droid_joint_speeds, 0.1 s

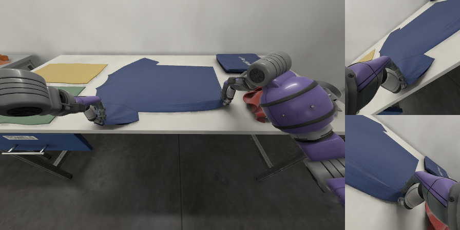R joints 80 39 -27 105 38 -92 31, 606 -233 829, -1 0 -100, 100 0 -1, 3, tips 17 41 123, 20 59 125, 4 59 124, -12 55 122. L joints -7 110 34 131 58 -54 70, 489 263 836, 0 0 -100, -100 0 0, 0, tips 15 -44 122, 18 -59 125, 4 -56 124, -12 -51 122. Torso joints 276. Base. Head 0 46. Camera 209 0 1158, 69 0 -72, 0 -100 0

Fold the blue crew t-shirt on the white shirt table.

[0.01, -0.01, -0.01, -0.04, 0.00, 0.01, -0.01, 1.00, 0.000, 0.000, 0.000, 0.000, 0.000, 0.000, 0.000, 0.000, 0.000, 0.000, 0.000, 0.000, -0.02, 0.03, 0.00, -0.03, 0.01, 0.02, 0.00, 1.00, 0.000, 0.000, 0.000, 0.000, 0.000, 0.000, 0.008, 0.012, -0.006, 0.000, 0.000, 0.000, 0.000, -0.225, 0.000, 0.00, 0.00, 0.00]
